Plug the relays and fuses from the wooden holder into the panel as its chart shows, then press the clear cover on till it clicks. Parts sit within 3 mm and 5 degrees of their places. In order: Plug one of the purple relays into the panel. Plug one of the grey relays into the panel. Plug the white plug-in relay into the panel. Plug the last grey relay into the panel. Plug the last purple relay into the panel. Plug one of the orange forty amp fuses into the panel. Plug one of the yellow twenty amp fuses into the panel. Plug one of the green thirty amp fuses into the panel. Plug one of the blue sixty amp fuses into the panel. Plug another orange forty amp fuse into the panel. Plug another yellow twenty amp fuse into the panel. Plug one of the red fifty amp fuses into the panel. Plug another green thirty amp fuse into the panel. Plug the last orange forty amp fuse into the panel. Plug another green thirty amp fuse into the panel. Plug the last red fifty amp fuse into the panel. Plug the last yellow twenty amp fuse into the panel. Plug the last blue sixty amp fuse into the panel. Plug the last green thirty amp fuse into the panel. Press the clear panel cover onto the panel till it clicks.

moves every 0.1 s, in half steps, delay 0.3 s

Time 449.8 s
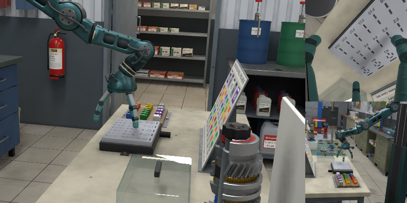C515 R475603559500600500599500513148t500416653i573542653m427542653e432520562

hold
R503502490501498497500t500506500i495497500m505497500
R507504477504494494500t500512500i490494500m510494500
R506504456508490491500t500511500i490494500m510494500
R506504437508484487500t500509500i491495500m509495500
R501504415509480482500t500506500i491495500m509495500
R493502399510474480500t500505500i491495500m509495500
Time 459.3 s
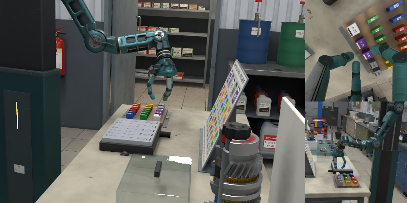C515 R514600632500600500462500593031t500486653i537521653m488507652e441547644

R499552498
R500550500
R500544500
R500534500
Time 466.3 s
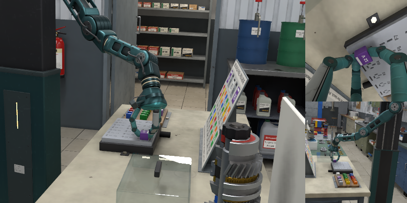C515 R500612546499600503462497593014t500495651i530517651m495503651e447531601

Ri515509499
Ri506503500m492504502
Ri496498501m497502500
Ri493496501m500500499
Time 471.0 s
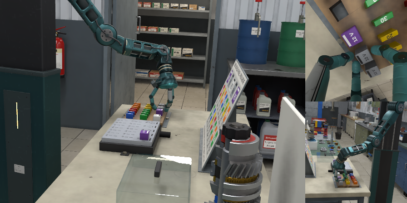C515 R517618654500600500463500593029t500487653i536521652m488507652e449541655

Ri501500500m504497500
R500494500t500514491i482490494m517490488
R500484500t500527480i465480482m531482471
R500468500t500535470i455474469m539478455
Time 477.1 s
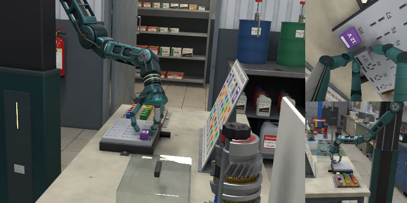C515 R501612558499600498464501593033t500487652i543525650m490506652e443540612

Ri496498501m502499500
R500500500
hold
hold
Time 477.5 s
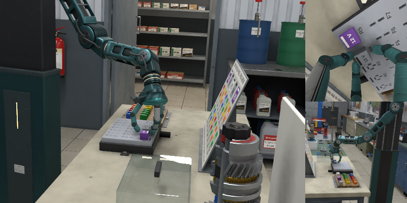C515 R501612558499600498464502593033t500486653i539522652m486508653e443540612

R500492500
R501480502
R500464506
R501454516
R507462546
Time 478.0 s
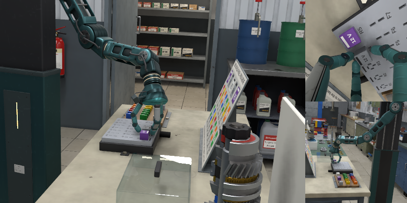C515 R501611558500600498464502593031t500486653i537521652m488507653e443540612

R514476578
R517490600
R519496606502500499500
R518500608
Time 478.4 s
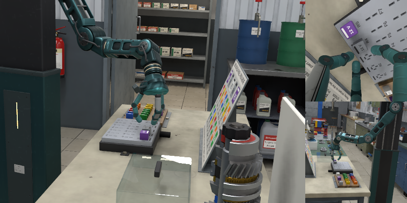C515 R502603562500600498464502593031t500486653i537521652m488507653e441543616

R518502608503498501500
R518502608
R520500607
R518502604502498499500
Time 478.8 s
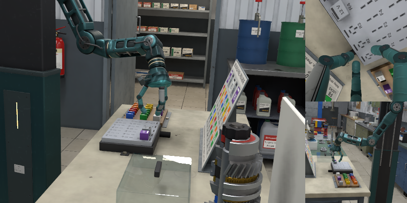C515 R506602584500600498464502593031t500486653i537521652m488507653e438547627

R516508596
R512524578
R509540558
R507550532
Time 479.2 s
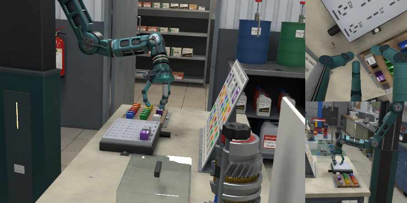C515 R510602607500600499463501593031t500486653i537521652m488507653e438548636

R504550511
R500544500502500499500
R500536500
R500524500
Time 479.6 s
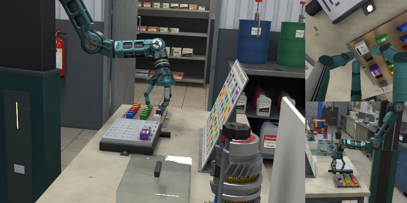C515 R512609620500600499463501593031t500486653i537521652m488507653e439548640

R500514500
hold
hold
hold
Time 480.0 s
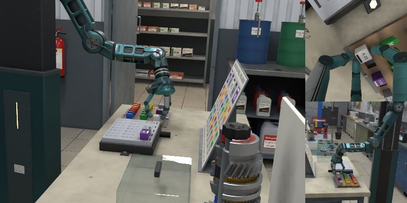C515 R512617620500600500463500593031t500486653i537521652m488507653e441547640

R500502500t500505500i496498501m505497500
hold
Rt500506499i496498500m505497499
R500500500t500506500i495497500m505497500
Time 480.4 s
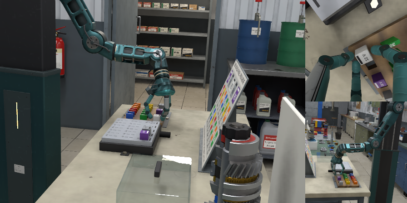C515 R512618620500600500463500593030t500486653i537521652m488507653e441547640

Ri495497500m504498500
Rt500512492i482490493m517490488
R498494501t500525481i465480481m531482470
R500486500t500533471i455474468m540477454
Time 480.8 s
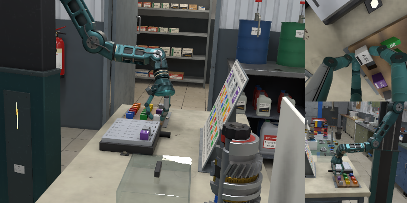C515 R512618620500600500463500593020t500492653i533519653m493504654e441547640

R500472500t500532474i456475470m538478457
R499460498
R497448491
R494440477t500527480i462478478m534480466
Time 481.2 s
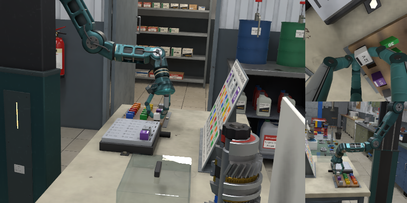C515 R512616620500600500463500593014t500494651i530518652m495503652e440547640

R491446450t500522484i468481483m529483473
R487460424t500524483i466480482m531482471
R483478407t500524483m530482472
R483490400t500523484i468481483m529483473
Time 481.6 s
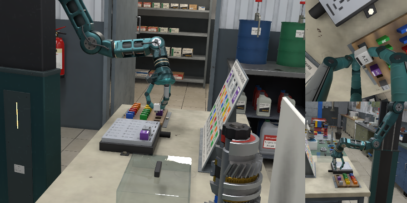C515 R511605617500600500463501593015t500494651i531518652m495503652e439548639

R482496398
R481500401
R483500407
R485500412t500524482i466480481m531482470
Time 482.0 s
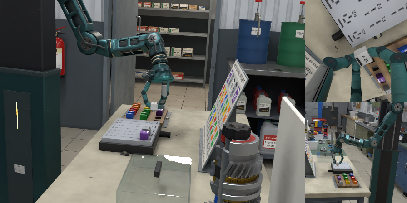C515 R508601597500600500463500593015t500494651i531518652m495503652e438548632

R488506426t500527479i462478477m534480465
R488514439t500524483i466480482m531482471
R493522460t500527480i462478477m534480466
R495528479t500524483i466480481m531482471
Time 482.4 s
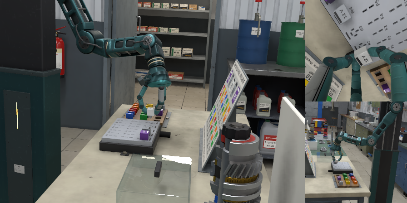C515 R504601577500600500463500593015t500494651i531518652m495503652e439546624

R497522492t500527480i462478477m534480466
R499514496t500523484i468481483m529483473
R500508500
hold
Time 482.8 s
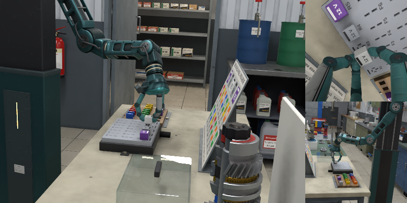C515 R503606569500600500463500593015t500494651i531518652m495503652e440544619

hold
hold
R502504499503500501500
R501508497505502502500
R501510497
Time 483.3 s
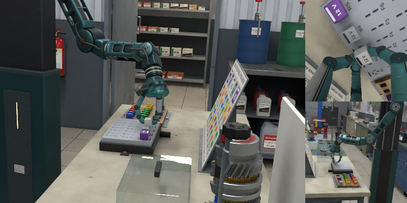C515 R503607569500600500463500593015t500494651i531518652m495503652e440544619

R500512500503500501500
R500510500
R500510500
R500512500
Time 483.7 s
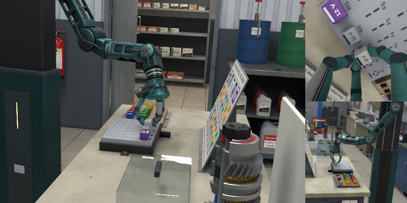C515 R503609569499600502463498593015t500494651i531518652m495503652e441543618

R501514502t500526481i464479479m532481468
R501516502t500529478i460477475m535480463
R499520503t500531475i457475471m538478458
R499522503500500500500
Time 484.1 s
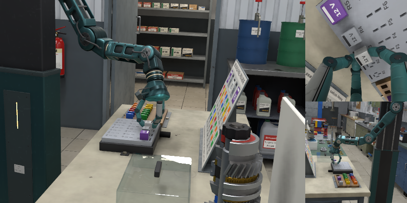C515 R503611569499600502463497593015t500494651i531518652m495503652e442542617

R499524503
R499526503
R499530503
hold
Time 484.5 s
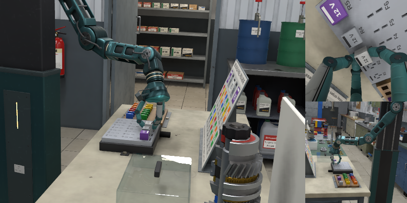C515 R503612569498600502463498593014t500494651i530517651m495503651e442542617

hold
R499516503
R499508503
R499502503i457475472
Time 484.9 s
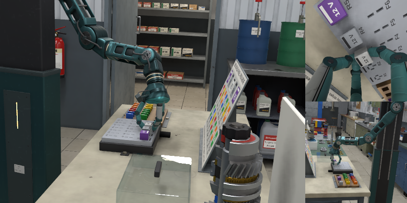C515 R503613569498600502463498593014t500495650i530518651m495503651e443542617

R499498503
hold
hold
hold
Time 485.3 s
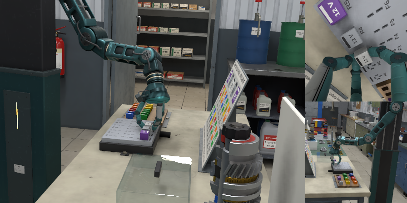C515 R503612569498600502463497593014t500495650i530518651m495503651e442542617

hold
Rt500494501i493496497m507496494
Rt500491502i515509499m493504501
Ri515509499m492504501
Ri517510499m487507502
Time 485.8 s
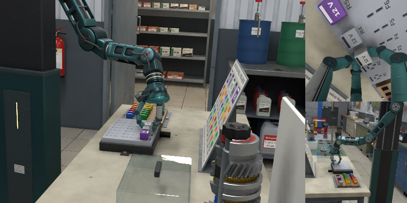C515 R503612569499600502463497593015t500494651i530518651m495503651e442543617

Ri502501500m488507502
Ri494496501m497501500
Ri491495502m503498500
Rm506497500
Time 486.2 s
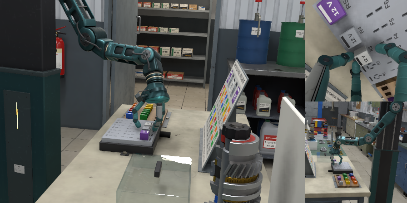C515 R503612569499600502463497593040t500486652i546527650m485508652e442543617

Ri497498501
hold
hold
hold
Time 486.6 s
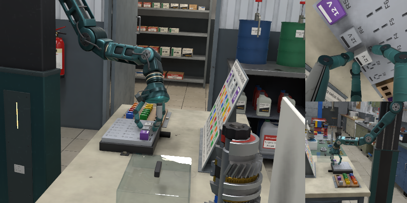C515 R503612569499600502463497593033t500486652i538522652m486508653e442543617

R500492500
R500480500
R501464504
R503454514
R507458544
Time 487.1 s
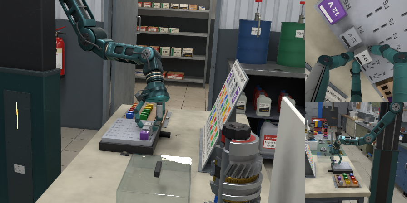C515 R503611569499600502463497593031t500486652i537521652m487507653e442543617

R511472576
R515488599
R517498606500500500500
R518500608
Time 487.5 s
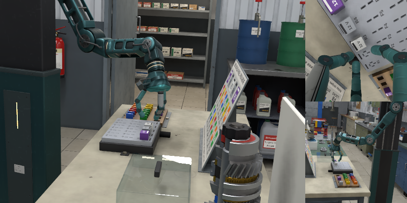C515 R504603575499600502463498593031t500486652i537521652m488507653e440544620

R518500608500500500500
R518500608
R518502608500500500500
R518502608
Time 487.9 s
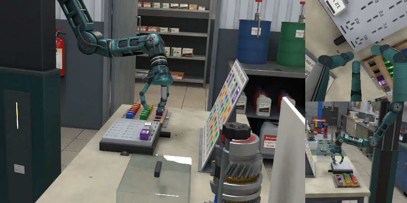C515 R508602598499600501463498593031t500486652i537521652m488507653e438548630

R518500608500498500500
R518500608
R516500609500500500500
R516500609
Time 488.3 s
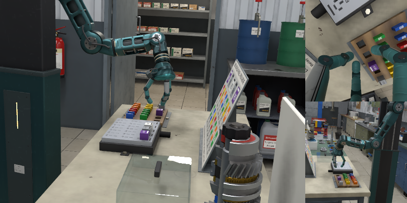C515 R512602621499600501463499593031t500486652i537521652m488507653e439548639

R517500606
R518502602
R515508594500500500500
R511524576
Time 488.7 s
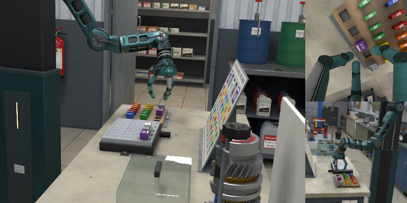C515 R515602645500600500463500593031t500486652i537521652m488507653e443546649

R509540556
R506550530
R504550511
R501544502
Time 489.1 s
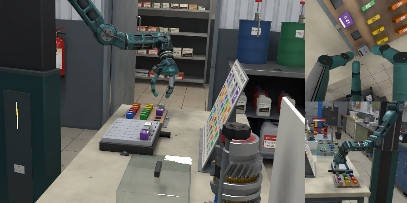C515 R518606663500600499463501593031t500486652i537521652m488507653e449541658

R499534498
R499524498
R500514500
hold
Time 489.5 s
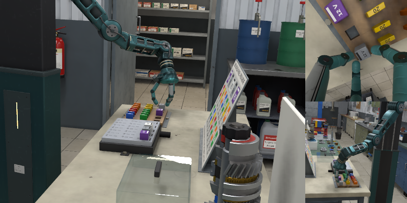C515 R518616666499600500463500593031t500486652i537521652m488507653e453536661

R500502500
hold
hold
R501498502t500503500i498499500m503498499
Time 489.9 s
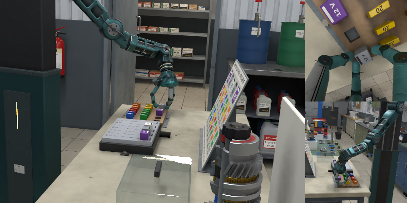C515 R518618666500600500463500593031t500486652i537521652m488507653e455535662

R501498502t500505500i496498500m505497499
Rt500505500i496498500m505497500
Rt500505500i496498500m504498500
Rt500505500i496498500m504498500
R500498500t500501499i499499500m502499499
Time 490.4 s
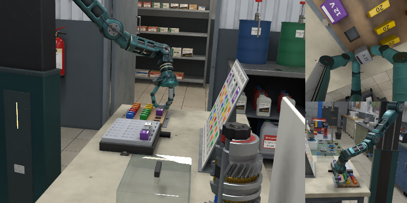C515 R518618666500600500463500593026t500488652i536521652m490506652e455535662

R500492500t500513491i481489493m518490487
R500484500t500526481i465480482m532481470
R500468500t500533473i456474470m539478456
R499454496t500531475i457475471m538478458
